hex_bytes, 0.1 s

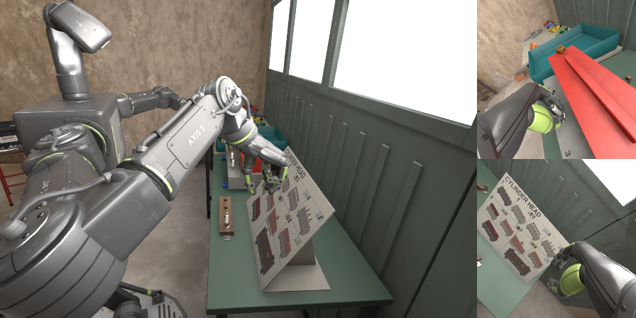R 60 267 452, -1 100 0, 94 1 34, 25, tips 15 27 124, 24 67 126, 6 67 125, -10 40 66, -21 39 60. L -23 468 1199, 26 97 5, 8 3 -100, 9, tips 15 -34 125, 24 -58 125, 6 -56 125, -10 -43 55, -22 -42 50. Base. Camera 1403, 1 40 92, 100 -3 0

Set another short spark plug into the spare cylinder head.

800800800800800800BDB8008008008008008008008008008008008008008008007F87FD815800800800FFF800800800800800800800800800800800800800800800800800800
